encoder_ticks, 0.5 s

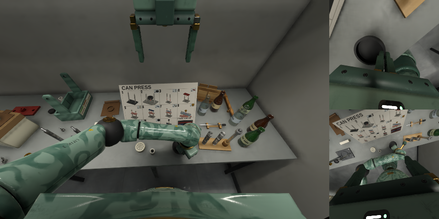R joints 131 10 -98 83 -91 114 -146, 412 -1 1286, 0 0 -100, 0 -100 0, 110. L joints 59 -6 -99 78 83 -94 59, 320 -101 816, 0 -1 -100, -85 -52 0, 5. Torso joints 398. Base. Head 0 52. Camera 122 0 1429, 62 0 -78, 0 -100 0
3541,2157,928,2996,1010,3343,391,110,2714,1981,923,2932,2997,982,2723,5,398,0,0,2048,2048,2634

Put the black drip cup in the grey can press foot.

3542,2158,928,2997,1010,3343,391,110,2818,2200,937,3247,3103,894,2786,0,398,0,0,2048,2048,2634
